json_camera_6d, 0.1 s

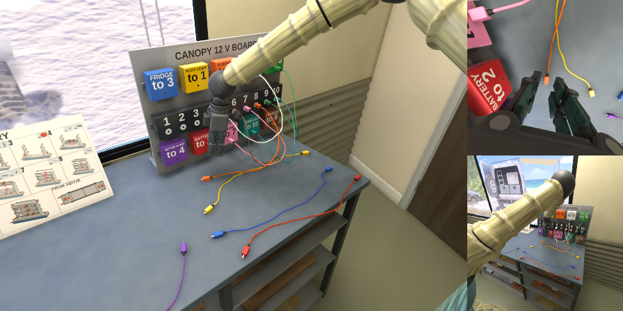R -65 -24 877, -13 84 53, 15 55 -82, 26. Camera 1439, -3 -84 -55
{"arm": {"position": [-0.065, -0.024, 0.877], "rotation": [0.981, 0.029, 0.194, 0.146, 0.548, -0.823], "gripper": 0.026}}

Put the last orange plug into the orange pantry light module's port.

{"arm": {"position": [-0.077, 0.019, 0.901], "rotation": [0.960, -0.026, 0.279, 0.249, 0.534, -0.808], "gripper": 0.026}}
